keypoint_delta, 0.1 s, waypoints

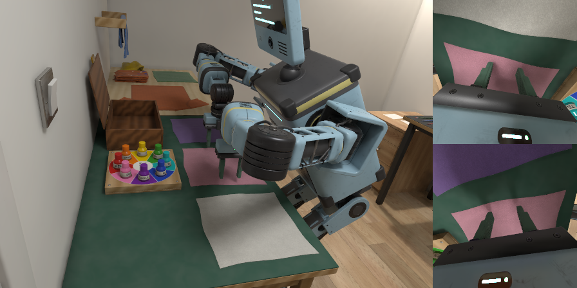R 54 517 1048, 0 100 0, 98 0 21, 50. L 102 517 827, 1 100 0, -98 1 -20, 50. Base. Camera 551, 5 44 89, 99 -11 0

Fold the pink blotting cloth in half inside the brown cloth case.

R500511501500500499500500501 L500512500500500500500500500 B500500500
